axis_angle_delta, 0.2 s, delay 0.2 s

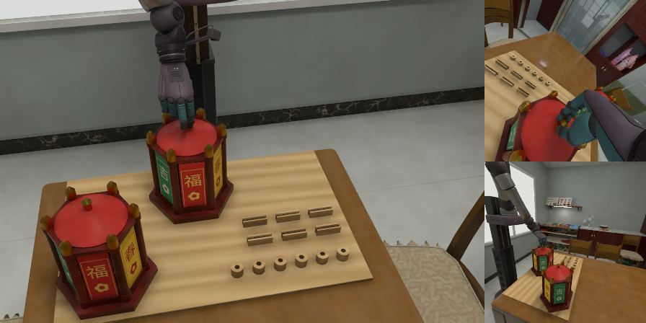R 453 -56 1043, 2 0 -100, 100 0 2, 8, tips 15 33 124, 24 54 126, 6 57 125, -10 42 56, -22 42 51. Base. Camera 1427 -115 1756, -74 15 -65, 19 98 0

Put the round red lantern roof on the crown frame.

position: 0.0 -0.1 0.2; rotation: -0.93 -0.36 0.03 0.1; gripper: 1.5; thumb: 0.0 -0.5 0.0; index: 0.0 0.5 0.0; middle: 0.0 0.4 0.0; ring: 0.0 0.0 0.0; little: 0.0 0.0 0.0
